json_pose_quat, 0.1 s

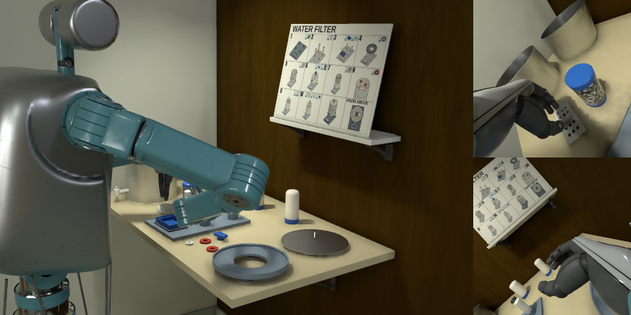R 522 -44 163, 57 81 -14, 82 -58 -4, 36, tips 15 21 124, 23 72 125, 6 72 125. L 508 377 54, -1 0 -100, -31 -95 0, 24, tips 15 -27 124, 24 -66 125, 7 -66 125. Base. Camera -273 -1287 618, 53 82 -23, 84 -54 1
{"right": {"position": [0.522, -0.044, 0.163], "rotation": [0.316, -0.676, -0.334, -0.576], "gripper": 0.036, "thumb": [0.015, 0.021, 0.124], "index": [0.023, 0.072, 0.125], "middle": [0.006, 0.072, 0.125]}, "left": {"position": [0.508, 0.377, 0.054], "rotation": [0.001, 0.988, -0.156, -0.003], "gripper": 0.024, "thumb": [0.015, -0.027, 0.124], "index": [0.024, -0.066, 0.125], "middle": [0.007, -0.066, 0.125]}, "base": [0.000, 0.000, 0.000]}

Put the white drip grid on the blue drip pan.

{"right": {"position": [0.522, -0.045, 0.163], "rotation": [0.315, -0.675, -0.335, -0.577], "thumb": [0.015, 0.022, 0.124]}, "left": {"position": [0.509, 0.379, 0.054], "rotation": [0.000, 0.989, -0.151, -0.001]}}
